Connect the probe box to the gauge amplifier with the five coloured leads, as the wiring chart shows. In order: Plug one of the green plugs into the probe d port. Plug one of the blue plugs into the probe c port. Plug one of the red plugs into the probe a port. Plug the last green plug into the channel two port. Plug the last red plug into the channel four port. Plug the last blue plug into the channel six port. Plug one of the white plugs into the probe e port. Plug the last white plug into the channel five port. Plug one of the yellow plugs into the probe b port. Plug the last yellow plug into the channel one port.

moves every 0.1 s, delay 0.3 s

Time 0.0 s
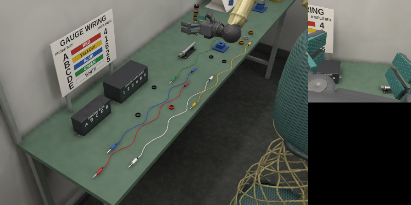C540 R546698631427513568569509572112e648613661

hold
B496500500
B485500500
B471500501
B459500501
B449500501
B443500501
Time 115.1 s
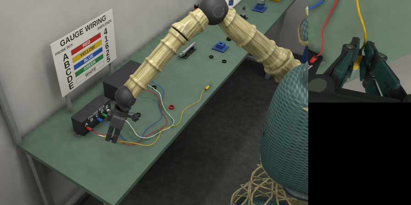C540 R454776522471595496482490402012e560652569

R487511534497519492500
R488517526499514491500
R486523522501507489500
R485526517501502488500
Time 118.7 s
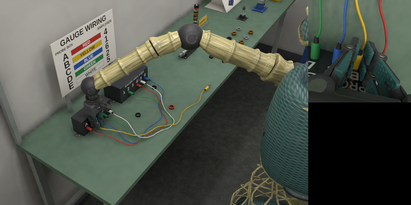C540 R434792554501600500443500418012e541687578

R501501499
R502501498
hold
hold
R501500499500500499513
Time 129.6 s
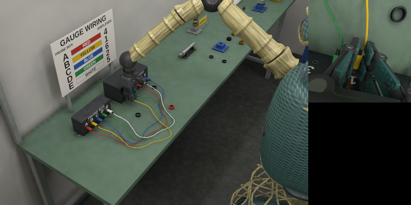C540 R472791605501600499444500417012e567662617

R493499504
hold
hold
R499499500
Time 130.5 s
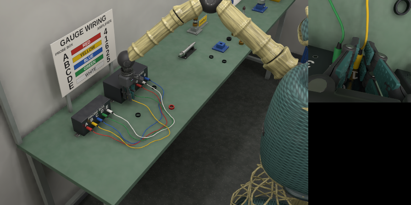C540 R470791606500600500444500417012e567663617

R501498499500500500513
hold
R500498499
R500497499
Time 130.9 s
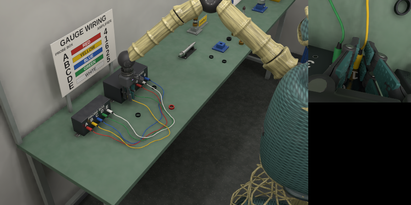C540 R470791606500600500444500417012e567663618

R503489498
R506478496
R511467493
R515461490501500501540e523472499
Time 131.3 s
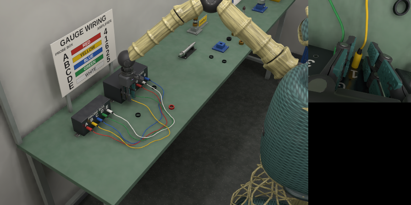C540 R470790606500600500444500417025e568662617

R519460486502500510540
R524461484503500519540
R531459481504500524540e557448494
R533458478504500524540e560456500
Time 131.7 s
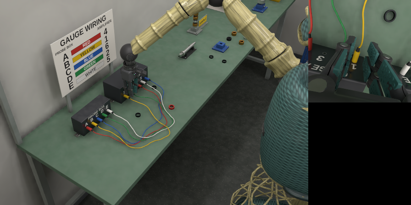C540 R475776602497600501444499417032e579649616

R528465480503500520532e550463489
R521474485502500515500e536466471
R511485490501500508500e519478475
Re506493490
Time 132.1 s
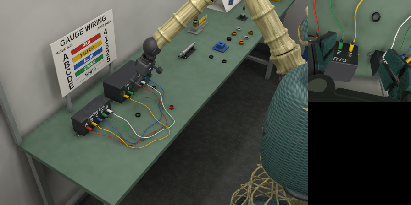C540 R488759594463593507447485417109e602628611

R500501501500500500500
hold
hold
hold
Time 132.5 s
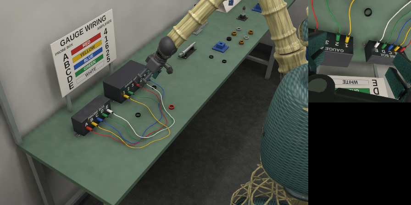C540 R492753590453588508449480417112e607623604

hold
hold
hold
R500499499
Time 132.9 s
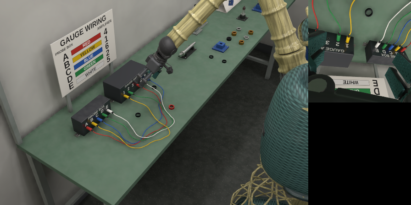C540 R492753590453588508449480416112e607623604

hold
hold
hold
hold
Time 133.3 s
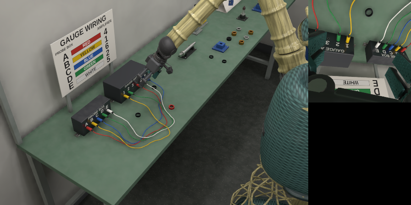C540 R492753590453588508449480416112e607623604

hold
hold
hold
hold
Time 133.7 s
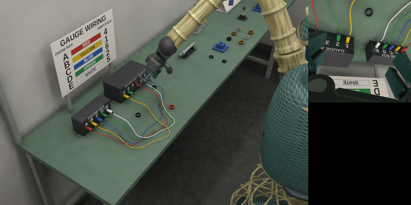C540 R492753591453588508449480416112e607623604

hold
hold
hold
hold
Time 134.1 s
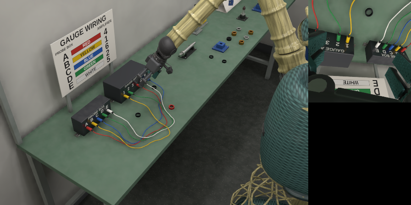C540 R492753591453588508449480416112e607623604

done
